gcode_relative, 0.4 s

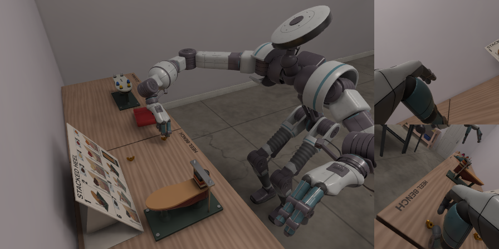R 759 -208 40, 6 3 -100, -4 100 3, 19, tips 24 31 133, 25 85 135, 9 55 92. L 743 561 281, 61 9 -78, -77 -11 -62, 119, tips 21 14 152, 30 -130 154, 6 -130 154. Base. Camera 1097 731 761, -38 -74 -56, -88 47 -3

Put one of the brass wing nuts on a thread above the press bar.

T1 G91 G1 X-0.5 Y-1.4 Z-7.1
